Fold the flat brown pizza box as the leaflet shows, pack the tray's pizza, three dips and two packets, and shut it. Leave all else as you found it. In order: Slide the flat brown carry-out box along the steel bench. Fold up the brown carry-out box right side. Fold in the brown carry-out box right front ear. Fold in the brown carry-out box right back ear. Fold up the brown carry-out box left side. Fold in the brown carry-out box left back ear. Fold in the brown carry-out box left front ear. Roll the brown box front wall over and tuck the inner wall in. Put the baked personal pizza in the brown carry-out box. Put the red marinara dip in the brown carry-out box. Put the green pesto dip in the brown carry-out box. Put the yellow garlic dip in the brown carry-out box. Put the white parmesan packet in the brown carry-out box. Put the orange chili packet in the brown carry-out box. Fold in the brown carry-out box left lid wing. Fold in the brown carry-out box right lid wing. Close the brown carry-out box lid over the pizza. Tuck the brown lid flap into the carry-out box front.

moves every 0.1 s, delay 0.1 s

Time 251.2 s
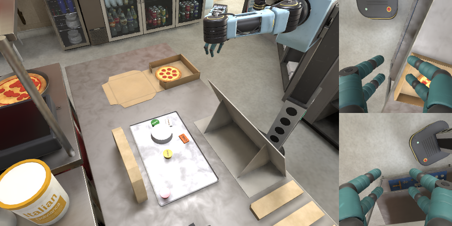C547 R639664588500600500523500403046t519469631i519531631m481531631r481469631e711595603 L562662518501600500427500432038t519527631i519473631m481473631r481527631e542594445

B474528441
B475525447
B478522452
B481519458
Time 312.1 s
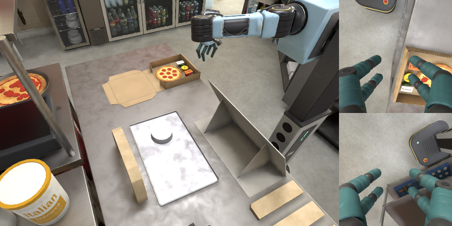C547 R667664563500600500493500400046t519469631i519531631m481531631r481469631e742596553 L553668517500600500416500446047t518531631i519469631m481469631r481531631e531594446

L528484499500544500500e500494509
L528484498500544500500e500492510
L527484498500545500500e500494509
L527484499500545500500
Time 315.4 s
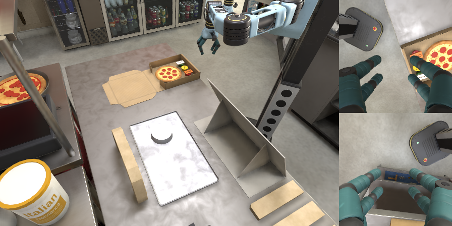C547 R590664607500600500561500421046t519469631i519531631m481531631r481469631e653595648 L550656510500600500401500487047t518531631i519469631m481469631r481531631e561591435

B543465585
B542465584
B541465582
B540466580
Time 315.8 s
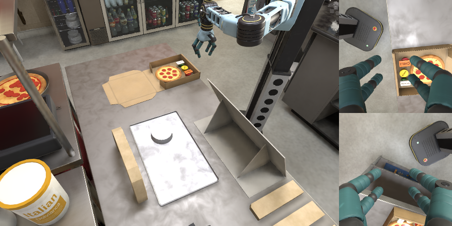C547 R558664608500600500579500439046t519469631i519531631m481531631r481469631e608595664 L544656504500600500407500463047t518531631i519469631m481469631r481531631e573591434

B540467578
B538468575
B536470572
B533472568
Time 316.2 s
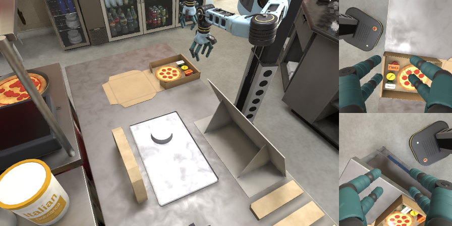C547 R526664601500600500592500461046t519469631i519531631m481531631r481469631e555595667 L539656496500600500420500440047t518531631i519469631m481469631r481531631e587591436

B531473563
B529475558
B526477553
B523480547
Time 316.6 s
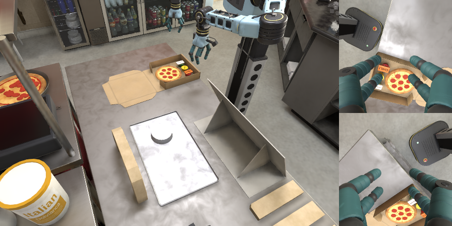C547 R505664590500600500598500479046t519469631i519531631m481531631r481469631e523595661 L538656490500600500433500426047t518531631i519469631m481469631r481531631e596591440

B520482541
B517484535
B514487529
B511490522
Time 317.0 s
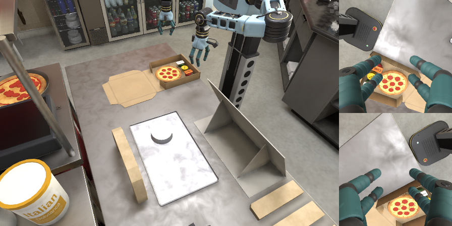C547 R493664581500600500600500491046t519469631i519531631m481531631r481469631e503595655 L537656486500600500442500419047t518531631i519469631m481469631r481531631e600591443

B507493515
B504496508
hold
hold
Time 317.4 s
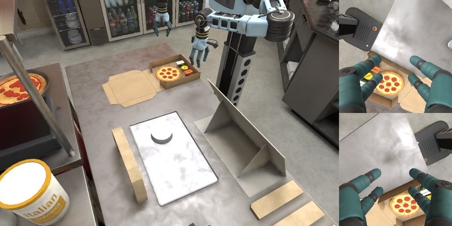C547 R489664578500600500600500495046t519469631i519531631m481531631r481469631e498595653 L537656485500600500445500416047t518531631i519469631m481469631r481531631e601591444

hold
hold
hold
hold
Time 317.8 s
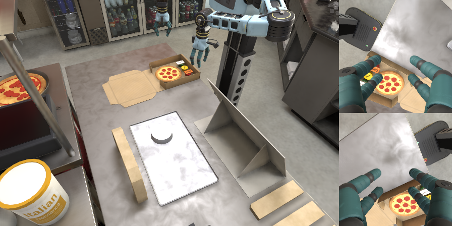C547 R489664578500600500600500495046t519469631i519531631m481531631r481469631e498595653 L537656485500600500445500416047t518531631i519469631m481469631r481531631e601591444

R501499501 L501499501
Re500503500 Le500503500
Re500507500 Le500507500
R501499500e500511501 L501499500e500511500
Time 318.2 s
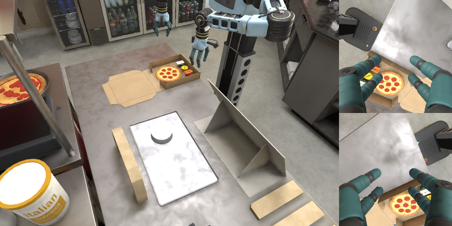C547 R489664578500600500600500495046t519469631i519531631m481531631r481469631e498595653 L537656485500600500445500416047t518531631i519469631m481469631r481531631e601591444

Re500513501 Le500513499
Re500514501 Le500514499
Re500514501 Le499514499
Re499514500 Le500513500
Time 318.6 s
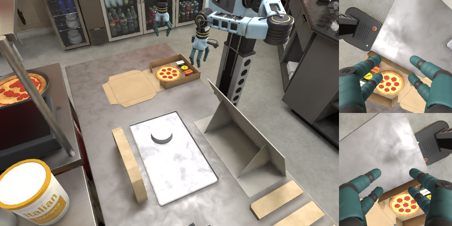C547 R489664578500600500600500495046t519469631i519531631m481531631r481469631e499600654 L537655485500600500445500416047t518531631i519469631m481469631r481531631e602596444

Re499516500 Le499515500
Re499519500 Le499518500
Re499520500 Le499520500
Re499517499 L501500501e499517500
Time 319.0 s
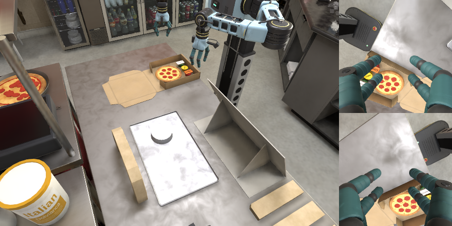C547 R489664578500600500600500495046t519469631i519531631m481531631r481469631e499606654 L537655485500600500445500416047t518531631i519469631m481469631r481531631e602601444

R501500501 Le499512500
R501501501 L501501500
hold
R501500500
